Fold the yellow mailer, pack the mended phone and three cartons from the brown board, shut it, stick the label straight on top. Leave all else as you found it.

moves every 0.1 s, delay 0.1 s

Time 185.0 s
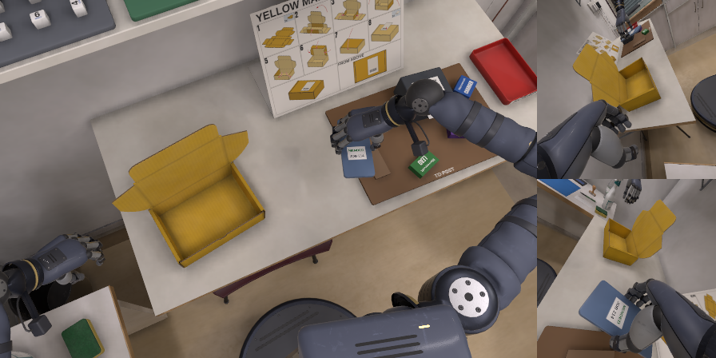C570 R548738357501600500400501499068t515505625i521588625m504588626r488587621l472585609e640689319 L404730284501600500433501425031t515476624i521430626m504431625r487430622l472428609e400694192

R448498483500526501500e477496522
R449500483500526501500e469497528
R449500483500526501500e462496531
R448500482500527500500
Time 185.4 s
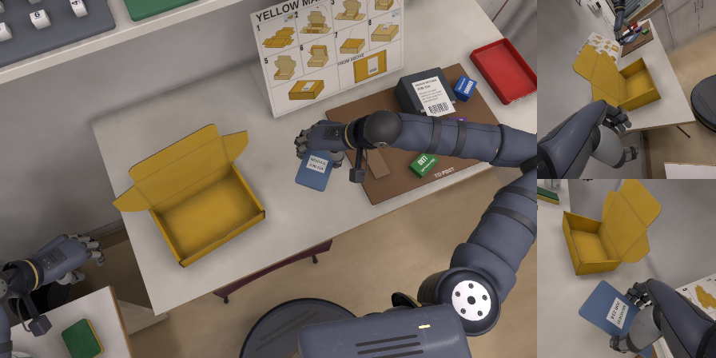C570 R526737350501600499407501538068t515505625i521588625m504588626r488587621l472585609e630687329 L404730284501600500433501425031t515476624i521430626m504431625r487430622l472428609e400694192

R446499482500528500500
R445499481501525501500
R445500479501520501500
R446501478500516500500e423497516
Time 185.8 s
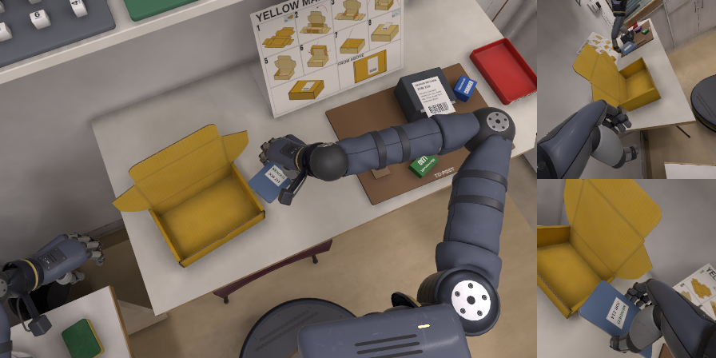C570 R502737341500600500428500570068t515505625i521588625m504588626r488587621l472585609e603686343 L404730284501600500433500425031t515476624i521430626m504431625r487430622l472428609e400694192

R447501477500512500500e426498508
R447501477500508500500e429499500
R447502477500507500500e432501494
R447501477500507500500e434500488
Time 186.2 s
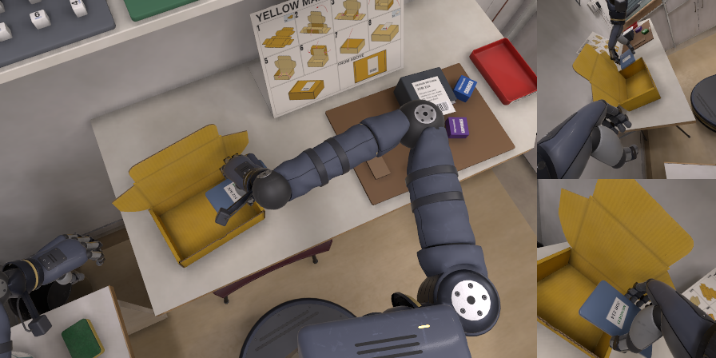C570 R479738331500600499441501581068t515505625i521588625m504588626r488587621l472585609e571686347 L404730284501600500433500425031t515476624i521430626m504431625r487430622l472428609e400694192

R448502477500507501500
R460512482501506501500
R478526490t501523499
R493525497500501500500
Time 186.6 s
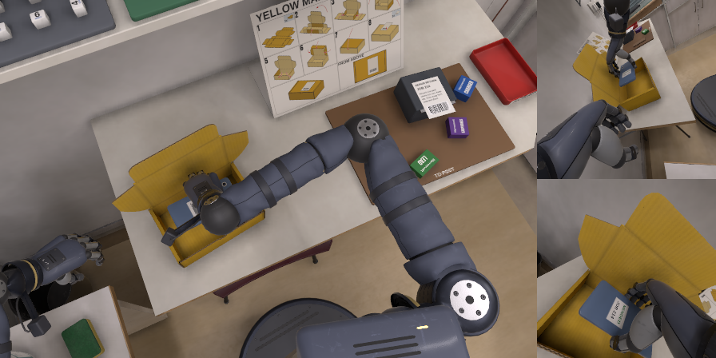C570 R459742322500600500449500586068t515505625i521588625m504588626r488587621l472585609e545688340 L403730283501600500433501425031t515476624i521430626m504431625r487430622l472428609e400694192

R500511500
hold
R501499499500500501500
hold
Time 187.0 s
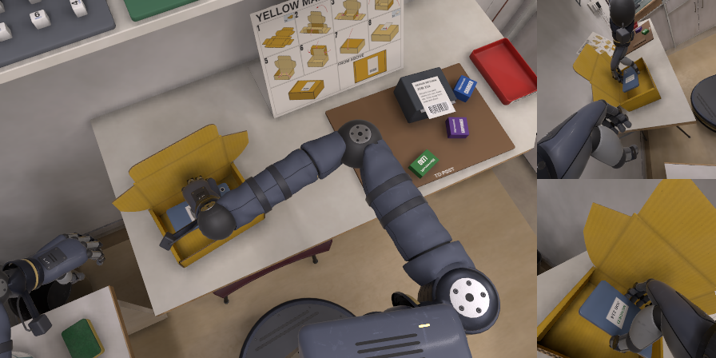C570 R458747322500600500449500586068t516505625i521588625m504588626r488587621l472585609e542692339 L404730284501600500433501425031t515476624i521430626m504431625r487430622l472428609e400694192

hold
R500508500500499500500
R499520498500498500500e499508499
R499528496500497500500e498512498
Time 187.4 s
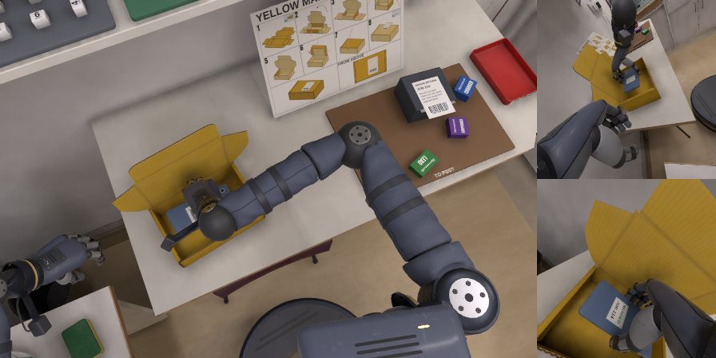C570 R458750322500600499449500586068t516505625i521588625m504588626r488587621l472585609e542693339 L404730284501600500433501425031t515476624i521430626m504431625r487430622l472428609e400694192

R499529497e499515498
R500527498500499500500e499513498
R500525499
R500520500
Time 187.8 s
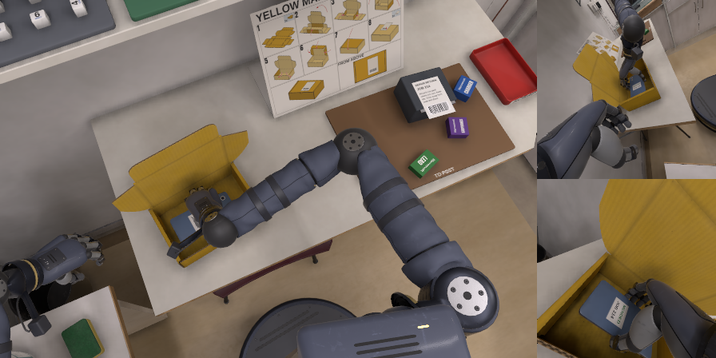C570 R458763321500600499446501584068t516505625i521588625m504588626r488587621l472585609e542699338 L404730284501600500433501425031t515476624i521430626m504431625r487430622l472428609e400694192

R501514500
R501507500
hold
hold
